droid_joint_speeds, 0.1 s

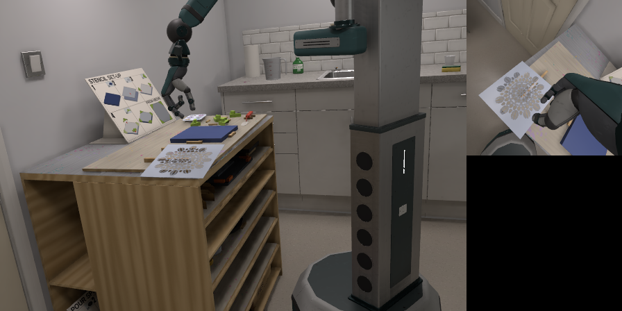R joints -71 57 78 36 33, 227 576 1017, -43 -25 -87, 66 57 -49, 16, tips 15 26 124, 15 69 125, 7 44 74. Torso joints 842. Base. Camera -869 1216 1227, 77 -57 -28, -61 -79 -9

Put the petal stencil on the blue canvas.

[0.09, 0.03, 0.20, -0.08, 1.52, 0.83, 0.000, 0.000, 0.000, 0.000, 0.000, 0.000, 0.000, 0.000, 0.000, 0.000, 0.000, 0.000, 0.00]
